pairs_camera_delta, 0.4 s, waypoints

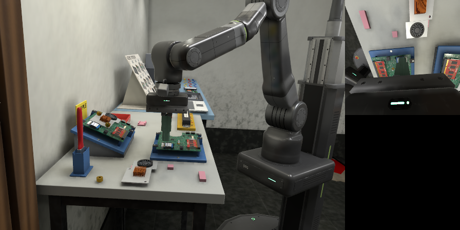R -18 60 774, -4 97 23, -100 -5 2, 0. Camera 309, 4 -97 -24

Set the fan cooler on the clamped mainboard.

position x=-58 y=+25 z=-118 rotation rx=+0.1 ry=+0.0 rz=-0.1 grip=+40
